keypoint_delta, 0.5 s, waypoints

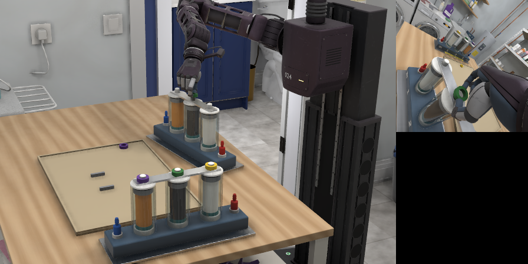R -12 665 1883, -4 98 -17, -22 -17 -96, 12, tips 14 22 90, 14 56 91, 5 38 53, -8 35 47, -18 35 43. Base. Camera 847, 0 38 92, 100 -1 0

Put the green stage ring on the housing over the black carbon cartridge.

R496508481506498529512509552t500505498i501492496m500500500r500499501l500500500 B500500500
